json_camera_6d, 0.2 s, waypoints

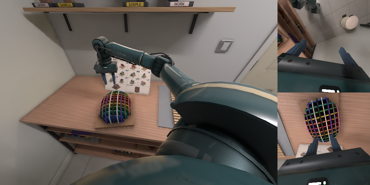R -174 -63 582, 1 76 65, -100 6 -7, 40. L -404 192 -29, -1 76 65, -71 46 -54, 110. Base. Head -45 41. Camera 585, 0 -76 -65
{"right": {"position": [-0.174, -0.063, 0.582], "rotation": [0.090, 0.645, -0.759, -0.996, 0.062, -0.065], "gripper": 0.040}, "left": {"position": [-0.404, 0.192, -0.029], "rotation": [0.707, 0.465, -0.533, -0.708, 0.457, -0.539], "gripper": 0.110}, "base": [0.000, 0.000, 0.000], "head": [-0.784, 0.707]}

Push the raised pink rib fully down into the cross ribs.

{"done": true}
